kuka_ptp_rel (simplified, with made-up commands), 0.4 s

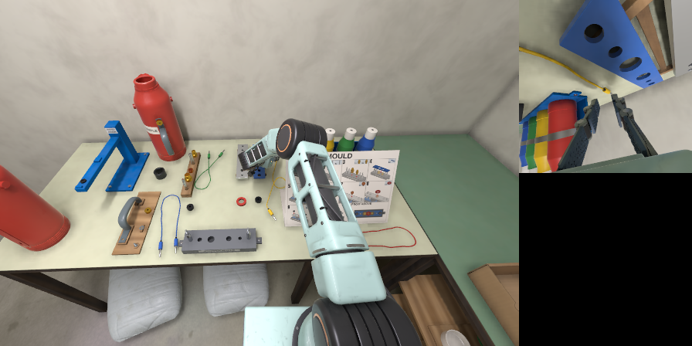R joints -5 77 22 70 65 -50 130, 790 64 61, 71 -40 -57, 49 87 0, 30. Torso joints 426. Base. Head 0 47. Camera -1 135 782, 68 0 -73, 0 -100 0

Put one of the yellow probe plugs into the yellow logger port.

PTP_REL {A1 -0.25, A2 7.42, A3 0.25, A4 -13.68, A5 3.44, A6 2.87, A7 -7.65}
